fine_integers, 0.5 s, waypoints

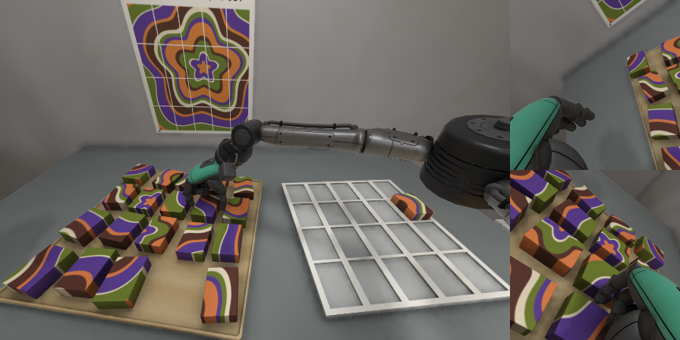R 544 35 41, 0 0 -100, 31 95 0, 44, tips 15 7 124, 15 87 126, 6 43 74, -10 41 66, -21 39 60. L 444 385 225, 0 0 -100, -100 -1 0, 96, tips 15 12 123, 21 -106 124, 4 -106 125, -13 -107 122, -28 -104 102. Base. Head -10 23. Camera 182 -16 387, 81 -16 -56, -17 -98 3
54390,3473,4107,-4967,-31011,-27,4362,1522,662,12416,1505,8714,12559,612,4334,7411,-984,4060,6570,-2135,3863,5990,44376,38523,22535,22304,-22099,26,9600,1509,1201,12308,2108,-10566,12423,399,-10620,12530,-1253,-10690,12154,-2813,-10438,10222,0,0,0,-1743,3998

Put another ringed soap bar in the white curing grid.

54413,3482,3767,-4982,-31010,-34,3547,1522,1262,12416,1505,7964,12559,613,4334,7421,-987,4056,6499,-2114,3860,6001,44362,38518,22547,22305,-22102,26,9600,1509,1201,12308,2108,-10566,12423,399,-10620,12530,-1252,-10690,12154,-2813,-10438,10222,4,-13,-2,-1750,3996
